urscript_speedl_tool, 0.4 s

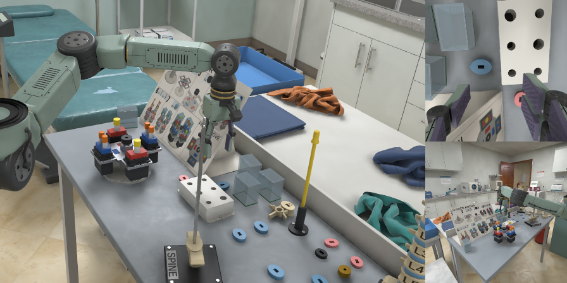R 66 647 1158, 0 100 0, -88 0 -48, 58. Base. Camera 788, 4 48 88, 100 -8 0

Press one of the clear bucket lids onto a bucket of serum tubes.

speedl(in_tool([0.152, -0.119, 0.048, 0.00, -0.01, -0.12]), a=5)
rq_move(132)
set_base([0.000, 0.000, 0.000])
